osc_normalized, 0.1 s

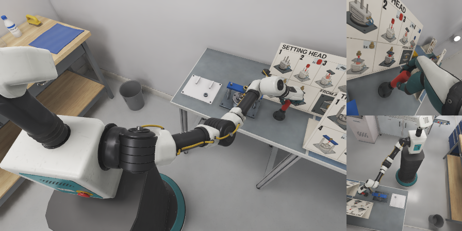R 474 -755 129, 6 -23 -97, 31 -92 23, 24, tips 18 24 125, 24 64 126, 5 62 125, -10 43 56, -22 41 51. Base. Camera -174 -346 928, 53 15 -83, 15 -99 -8

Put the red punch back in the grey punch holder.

[0.000, 0.000, 0.000, 0.000, 0.000, 0.000, 0.78, -0.005, -0.135, 0.034, 0.010, 0.054, 0.016, -0.002, 0.059, 0.029, 0.000, 0.000, 0.000, 0.000, 0.000, 0.000, 0.000, 0.000, 0.000]
